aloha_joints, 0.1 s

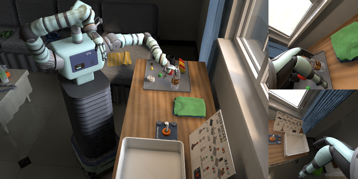R joints 148 48 -90 90 -103 105 -142, 405 -10 643, 0 0 -100, 100 0 0, 81, tips 13 -10 103, 18 89 104, 3 90 105. L joints -12 78 9 116 84 -123 137, 315 562 219, -11 1 -99, -19 -98 1, 81, tips 13 10 103, 18 -88 104, 3 -88 105. Torso joints 293. Base. Camera 1364 -400 1242, -66 40 -63, 54 84 -2
[-0.204, 1.361, 0.153, 2.023, 1.467, -2.149, 2.396, 1.00, 0.013, 0.010, 0.103, 0.018, -0.088, 0.104, 0.003, -0.088, 0.105, 2.590, 0.846, -1.578, 1.564, -1.796, 1.831, -2.479, 1.00, 0.013, -0.010, 0.103, 0.018, 0.089, 0.104, 0.003, 0.090, 0.105, 0.293, 0.000, 0.000, 0.000]

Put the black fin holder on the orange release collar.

[-0.447, 1.292, 0.400, 2.013, 1.411, -2.095, 2.320, 1.00, 0.013, 0.009, 0.103, 0.018, -0.088, 0.105, 0.003, -0.088, 0.105, 2.590, 0.845, -1.578, 1.565, -1.797, 1.831, -2.478, 1.00, 0.013, -0.010, 0.103, 0.018, 0.089, 0.104, 0.003, 0.090, 0.105, 0.294, 0.000, 0.000, 0.000]
